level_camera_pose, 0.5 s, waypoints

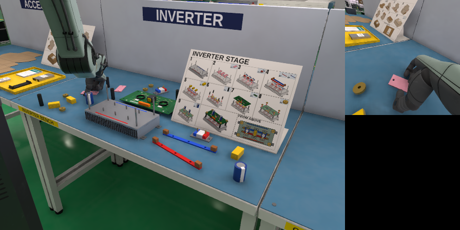R -423 517 1223, -38 93 3, 8 0 100, 29, tips 22 23 129, 22 90 131, 8 52 90, -13 49 80. Base. Camera 517, 0 46 89, 100 0 0
R394629556462593503508500600029t500500500i500500500m500500500r500500500 B500500500

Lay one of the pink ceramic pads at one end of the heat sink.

R394630556463593504509500600029i500499500
